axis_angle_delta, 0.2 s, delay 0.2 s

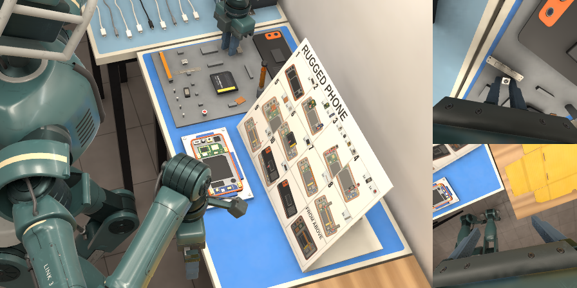R 300 -328 253, 0 0 -100, 0 -100 0, 110. L 495 381 19, -12 -7 -99, 50 -87 0, 19. Base. Camera 233 -949 1360, 11 60 -79, 99 -14 2

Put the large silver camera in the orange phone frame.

right position: 0.0 0.0 0.0
left position: 0.0 0.0 0.3; gripper: 1.2
